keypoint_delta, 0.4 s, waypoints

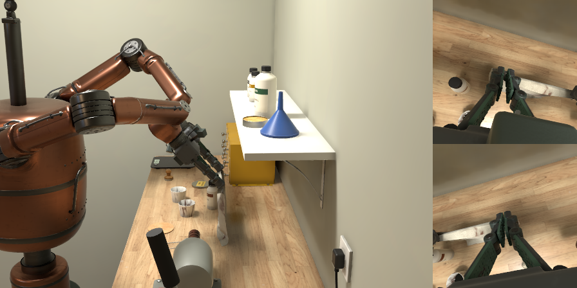R 4 591 1543, 67 75 1, 2 0 -100, 2. L 0 590 1708, 67 74 1, 2 0 -100, 7. Camera 811, 0 28 96, 100 1 0

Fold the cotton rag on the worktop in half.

R547555501511489505512489496 L548553502510491504510491495
